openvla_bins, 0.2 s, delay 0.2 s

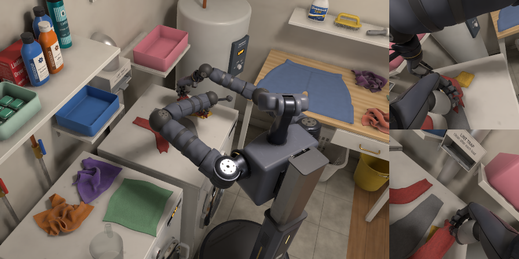R -64 -186 1946, -9 69 72, -93 -32 19, 0, tips 16 45 122, 21 58 125, 4 56 124, -13 52 122, -27 55 109. L 54 -87 1857, -7 68 73, 19 73 -66, 0, tips 16 -45 122, 21 -58 125, 4 -55 124, -13 -53 122, -28 -55 109. Base. Camera 2224, 6 -70 -71

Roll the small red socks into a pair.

145 122 135 127 132 133 0 128 128 128 128 128 128 128 128 128 128 128 128 128 128 128 140 123 134 127 133 133 0 128 128 128 128 128 128 128 128 128 128 128 128 128 128 128 128 128 135
